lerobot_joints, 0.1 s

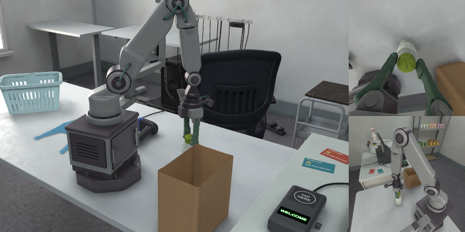R joints -29 32 140 -3 8 -14, 252 139 134, 0 -1 -100, 72 -70 1, 44. Camera 618 -921 699, -34 85 -40, 92 38 1
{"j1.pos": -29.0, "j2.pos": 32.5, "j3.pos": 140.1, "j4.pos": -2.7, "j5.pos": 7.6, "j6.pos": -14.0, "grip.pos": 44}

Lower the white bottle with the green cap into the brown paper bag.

{"j1.pos": -29.0, "j2.pos": 32.2, "j3.pos": 140.1, "j4.pos": -2.6, "j5.pos": 7.8, "j6.pos": -14.0, "grip.pos": 11}
